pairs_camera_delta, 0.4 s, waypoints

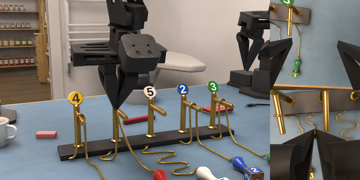R -33 24 527, -8 91 41, 94 -6 33, 2. L 257 -52 621, -10 90 43, 91 -9 40, 66. Camera 249, 0 -98 -22

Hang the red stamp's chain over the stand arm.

R: position x=+5 y=-2 z=+3 rotation rx=+0.0 ry=+0.0 rz=-0.2 grip=-2 | L: position x=+0 y=+0 z=+0
